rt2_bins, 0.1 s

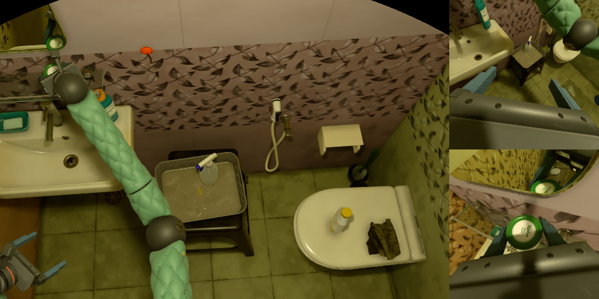R 1122 69 1184, 70 43 -58, 52 -85 0, 67. L 577 100 1118, 54 -54 -64, -74 -67 -7, 110. Camera 253 -341 2414, 40 -6 -91, -13 -99 1

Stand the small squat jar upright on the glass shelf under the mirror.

0 129 129 120 128 128 128 111 128 128 128 128 128 128 0
